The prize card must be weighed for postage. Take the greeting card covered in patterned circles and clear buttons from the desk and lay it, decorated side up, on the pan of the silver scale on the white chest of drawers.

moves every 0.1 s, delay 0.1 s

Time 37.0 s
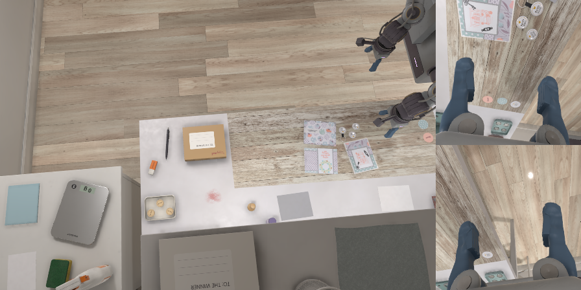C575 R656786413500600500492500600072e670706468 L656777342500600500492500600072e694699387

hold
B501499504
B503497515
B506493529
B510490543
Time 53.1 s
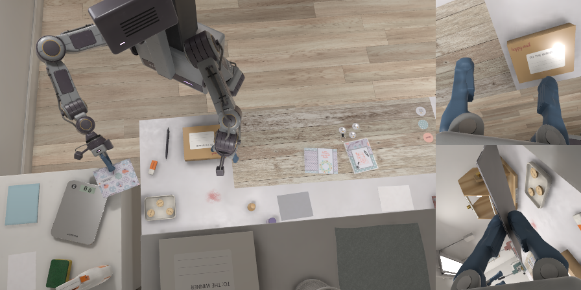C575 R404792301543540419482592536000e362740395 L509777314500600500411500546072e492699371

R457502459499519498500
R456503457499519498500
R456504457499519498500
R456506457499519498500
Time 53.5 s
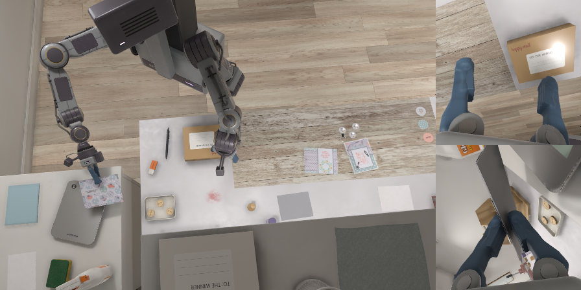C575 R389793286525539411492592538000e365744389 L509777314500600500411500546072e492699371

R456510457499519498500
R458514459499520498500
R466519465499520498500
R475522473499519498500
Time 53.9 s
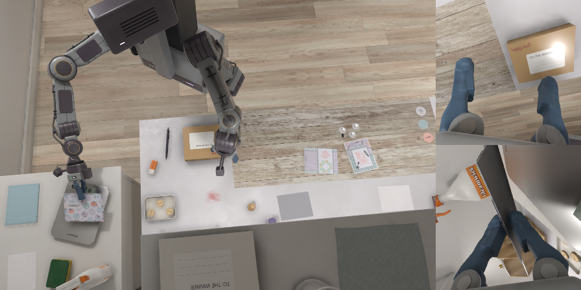C575 R376796273507538408503593538000e372752380 L509777314500600500411500546072e492699371

R485521484499514499500
R492517492
R497511497
hold
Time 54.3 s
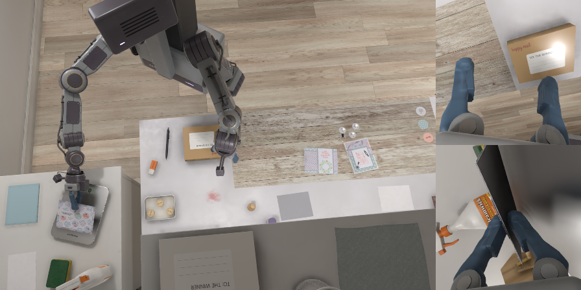C575 R372802269497537407508593536000e376758376 L509777314500600500411500546072e492699371

hold
R500501500
hold
hold
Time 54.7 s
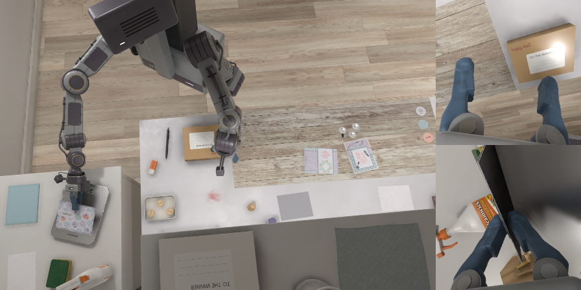C575 R372803269496537407508593536000e376759376 L509777314500600500411500546072e492699371

R500500500500500500522
hold
hold
hold
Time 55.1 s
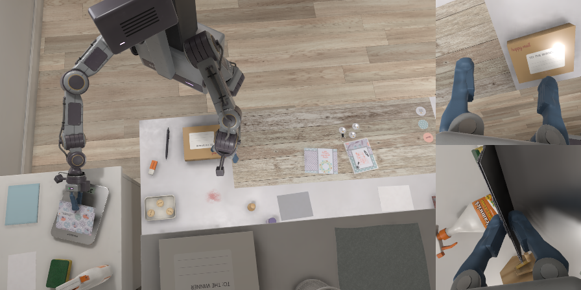C575 R372803269496537407508593536010e376759376 L509777314500600500411500546072e492699371

hold
hold
R500501501504500499500
R501502503510500498500
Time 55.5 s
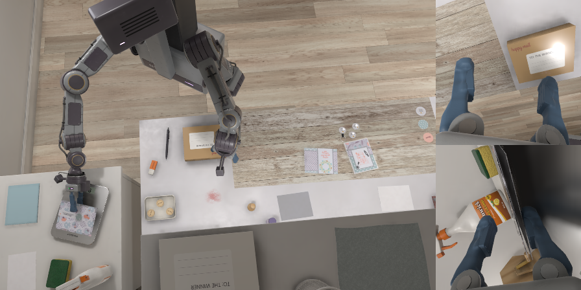C575 R372803269496537407508593537028e376759376 L509777314500600500411500546072e492699371

R502503507516500496500
R503503511519500495500
R503502517519500496500
R504499523515500497500
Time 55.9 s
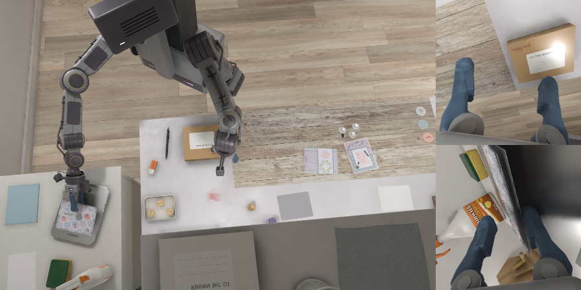C575 R373804272499554416512584553028e377754376 L509777314500600500411500546072e492699371

R506492529510500498522
R508480536
R509467540502500499540
R509455541501500500540
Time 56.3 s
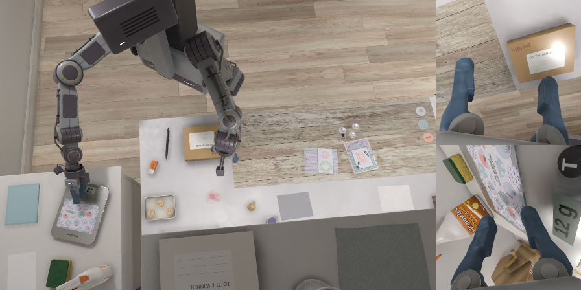C575 R375799282499561420514579560036e372743383 L509777314500600500411500546072e492699371

R508450537500500500536
R507451530
R506462521
R504477511
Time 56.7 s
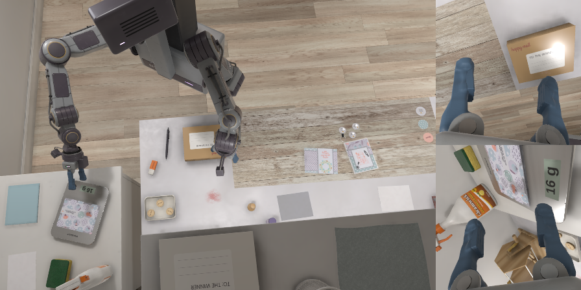C575 R377784293499560420514579560071e368732393 L509777314500600500411500546072e492699371

hold
R500496501
hold
hold
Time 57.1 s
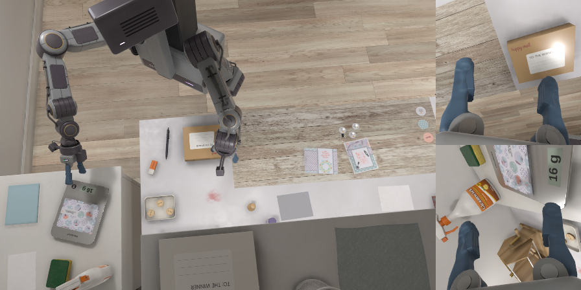C575 R378781294499561420514579560072e368730395 L509777314500600500411500546072e492699371

hold
hold
hold
hold
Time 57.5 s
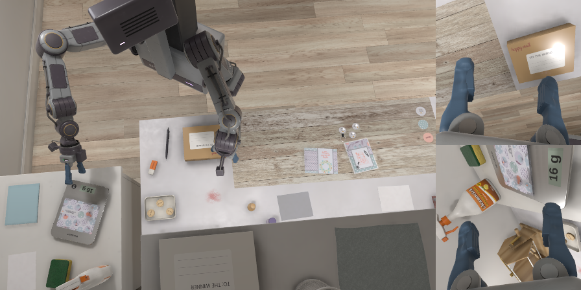C575 R378781294499561420514579560072e368730395 L509777314500600500411500546072e492699371

hold
hold
hold
hold
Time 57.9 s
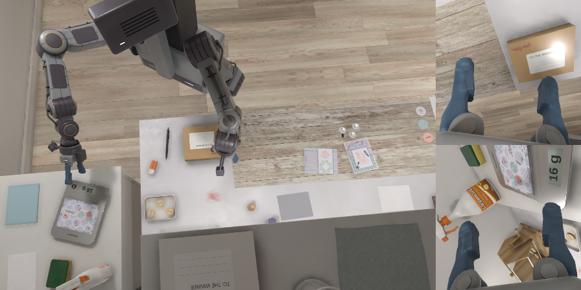C575 R378781294499561420514579560072e368730395 L509777314500600500411500546072e492699371

done
